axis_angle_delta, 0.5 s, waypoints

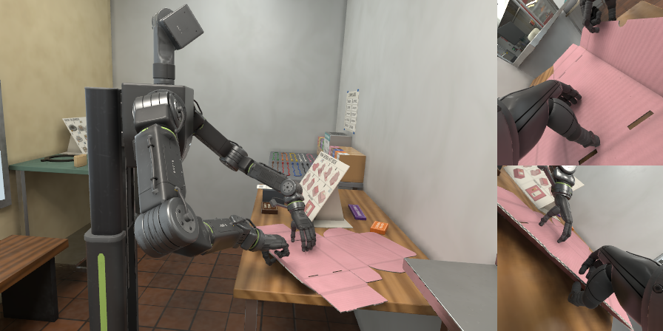R 412 -119 38, 37 17 -91, 83 37 41, 9, tips 15 24 90, 15 53 92, 5 37 63, -8 34 56, -17 33 50. L 511 54 15, 1 -2 -100, -30 95 -2, 70, tips 13 2 105, 18 -81 105, 3 -80 106, -10 -81 102, -24 -81 89. Base. Camera 234 -1055 503, 8 98 -19, 100 -7 4

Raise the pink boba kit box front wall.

right position: -0.5 0.3 0.0; rotation: 0.03 0.05 -1.00 1.0; gripper: 0.0; thumb: 0.0 0.4 0.0; index: 0.1 -0.9 0.0; middle: 0.0 0.0 0.0; ring: 0.0 0.0 0.0; little: -0.1 0.0 0.0
left position: -0.1 0.0 -0.4; rotation: -0.56 0.48 0.68 0.4; gripper: 5.2; thumb: 0.5 -0.8 0.1; index: 0.0 0.0 0.0; middle: 0.0 0.3 0.0; ring: 0.0 0.0 0.0
base: 0.0 0.0 0.0
